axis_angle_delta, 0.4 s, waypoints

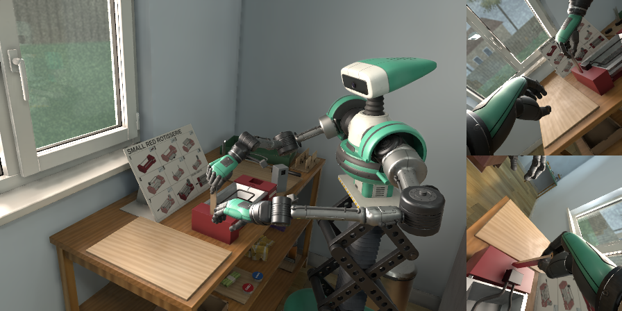R 593 84 192, 36 -9 -93, 59 79 15, 0, tips 15 39 124, 16 54 125, 6 45 63, -10 43 56, -22 42 51. L 534 328 202, 31 -29 -90, -68 59 -43, 26, tips 15 -39 125, 21 -80 126, 4 -80 125, -12 -81 122, -28 -83 109. Base. Camera 569 1247 789, -3 -93 -37, -100 1 5

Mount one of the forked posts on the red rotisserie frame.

right position: -0.1 0.1 -0.9; gripper: 0.0; thumb: 0.5 2.7 -1.3; index: 0.5 -2.5 -1.3; middle: 0.0 0.0 0.0; ring: 0.0 0.0 0.0; little: 0.0 0.0 0.0
left position: 0.0 0.0 0.0; gripper: 2.6; thumb: 0.0 0.0 0.0; index: 0.1 -0.1 0.0; middle: 0.0 0.0 0.0; ring: 0.0 0.1 0.0; little: 0.0 0.1 0.1
base: 0.0 0.0 0.0
